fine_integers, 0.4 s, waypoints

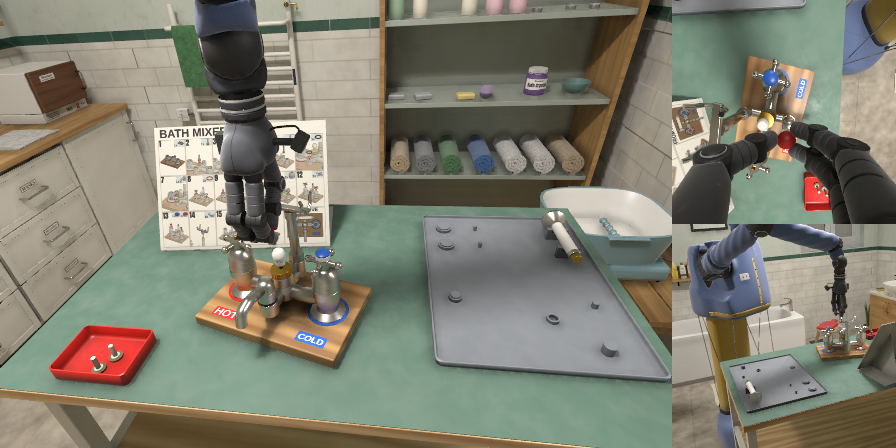R 756 60 224, 0 -1 -100, -79 61 0, 13, tips 0 -19 176, 15 17 178, -15 17 177. Base. Camera 227 148 552, 78 -31 -54, -40 -92 -6
75568,5992,22360,13833,-28157,68,1332,0,-1883,17574,1517,1694,17788,-1517,1704,17742,0,0,0

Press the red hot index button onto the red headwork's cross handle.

83915,10417,21350,13935,-28217,87,0,0,-698,17089,1517,549,17341,-1517,959,17445,3,-9,-5
